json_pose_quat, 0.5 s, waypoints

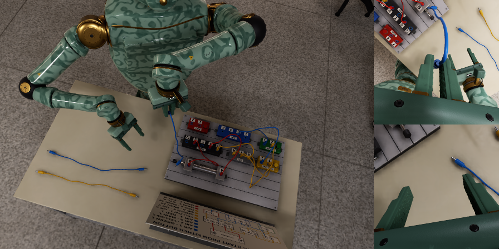R 378 -163 963, 43 39 -81, 65 -76 -1, 72. L 421 -35 1265, 11 2 -99, 16 -99 0, 10. Base. Camera 830 -143 2083, -39 17 -90, 23 97 9
{"right": {"position": [0.378, -0.163, 0.963], "rotation": [0.112, -0.893, -0.331, -0.284], "gripper": 0.072}, "left": {"position": [0.421, -0.035, 1.265], "rotation": [0.006, -0.995, -0.079, -0.056], "gripper": 0.010}, "base": [0.000, 0.000, 0.000]}

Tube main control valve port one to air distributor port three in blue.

{"right": {"position": [0.395, -0.141, 0.935], "rotation": [0.100, -0.906, -0.293, -0.290]}, "left": {"position": [0.439, -0.094, 1.249], "rotation": [0.009, -0.984, -0.166, -0.058], "gripper": 0.001}}
